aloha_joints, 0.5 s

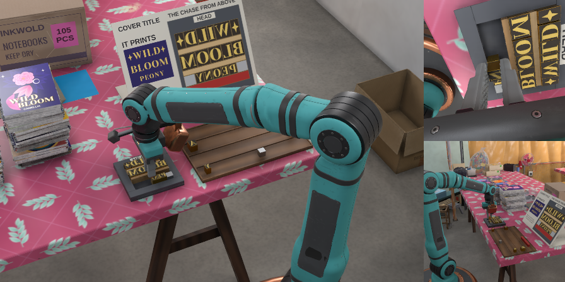R joints -34 -8 121 0 68 123, 465 266 64, 0 0 -100, 100 1 0, 16. Camera -857 647 1378, 69 -29 -66, -40 -92 -1
[-0.585, -0.148, 2.107, -0.005, 1.182, 2.144, 0.15]

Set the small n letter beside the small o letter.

[-0.606, -0.136, 2.101, 0.001, 1.174, 2.163, 0.11]
